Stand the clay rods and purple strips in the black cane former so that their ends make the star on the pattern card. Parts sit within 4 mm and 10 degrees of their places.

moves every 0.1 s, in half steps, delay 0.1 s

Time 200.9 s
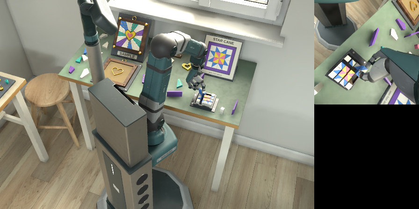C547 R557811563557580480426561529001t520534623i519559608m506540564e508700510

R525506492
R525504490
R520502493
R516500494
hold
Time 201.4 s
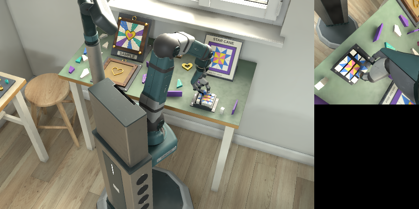C547 R562812561557580480426561529001t520534623i519559608m506540564e510700511

R498500501
R486500507
R477502509
R478508507
R482512506
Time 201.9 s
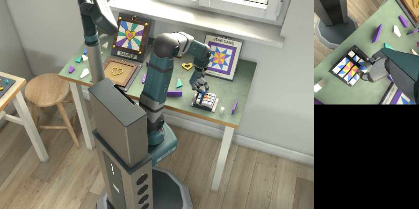C547 R559812562557580480426561529001t520534623i519559608m506540564e509700511

R489514503
R496512501
R500508500
hold
hold
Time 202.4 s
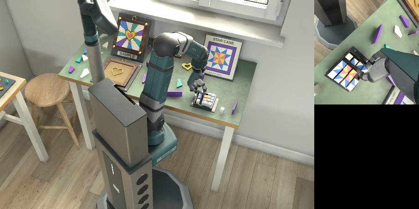C547 R558815563557580480426561529001t520534623i519559608m506540564e510701513

R500500500
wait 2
Rt503494501i500499500
Rt502492501i500499500
Rt502492501i500501500
Rt500492501i500501500
Rt498492501
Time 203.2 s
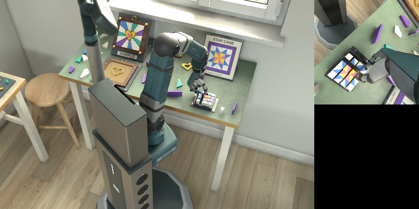C547 R557815563557580480426561529010t523525624i519559608m506540564e510701513

Rt497493501
Rt497494500
Rt498495500
Rt498496500
Rt498496500
Rt497495500
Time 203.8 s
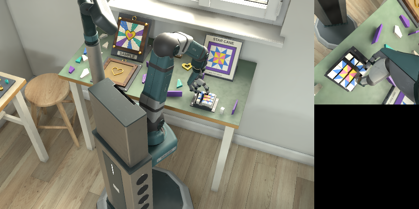C547 R557815563557580480426561529022t517513625i519559608m506540564e510701513

Rt497495500
Rt498499499
Rt498507500
hold
Rt500507500
hold
Rt500502500
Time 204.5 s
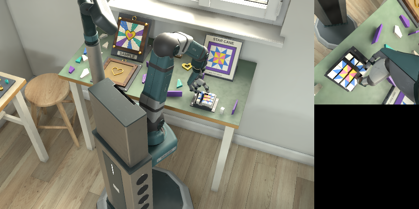C547 R557815563557580480426561529016t515519625i519559608m506540564e510701513

Rt500502500
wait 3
R500498500
R498494500t500501500
R498482500
R500472500500502500500
R507466496498514501500
